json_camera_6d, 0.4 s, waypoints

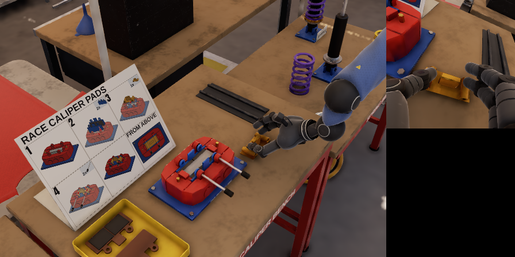R 203 27 1364, -64 11 76, 43 -77 48, 50, tips 0 -37 177, 15 35 178, -15 35 178. Base. Camera 1000, -2 -73 -68
{"arm": {"position": [0.203, 0.027, 1.364], "rotation": [-0.637, -0.633, -0.440, 0.431, -0.766, 0.477], "gripper": 0.050, "thumb": [0.000, -0.037, 0.177], "index": [0.015, 0.035, 0.178], "middle": [-0.015, 0.035, 0.178]}, "base": [0.000, 0.000, 0.000]}

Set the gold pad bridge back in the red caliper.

{"arm": {"position": [0.203, 0.028, 1.366], "rotation": [-0.638, -0.630, -0.443, 0.423, -0.768, 0.482], "gripper": 0.020, "thumb": [0.000, -0.020, 0.177], "index": [0.015, 0.019, 0.178], "middle": [-0.015, 0.023, 0.178]}, "base": [0.000, 0.000, 0.000]}
